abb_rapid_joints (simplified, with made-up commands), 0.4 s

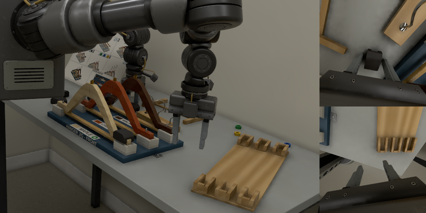R joints 120 54 -126 130 -71 6 -66, 401 -360 963, 0 0 -100, 74 -67 0, 58. L joints 95 32 -121 96 -62 2 -84, 529 277 838, 0 1 -100, -83 -55 0, 58. Torso joints 733. Base. Camera -139 -1176 1359, 46 84 -30, 89 -45 9
T_ROB_R: MoveAbsJ [119.9,54.3,-126.4,130.4,-70.5,5.7,-66.4], v10, fine, tool0;
T_ROB_R: g_MoveTo 57.9;
T_ROB_L: MoveAbsJ [95.3,32.4,-120.9,96.0,-61.9,1.5,-83.5], v10, fine, tool0;
T_ROB_L: g_MoveTo 57.9;
Set_torso [733.1];
Set_base [0.0,0.0,0.0];

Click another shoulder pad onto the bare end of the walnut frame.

T_ROB_L: MoveAbsJ [95.2,32.4,-120.9,95.9,-61.9,1.4,-83.2], v10, fine, tool0;
T_ROB_L: g_MoveTo 17.9;
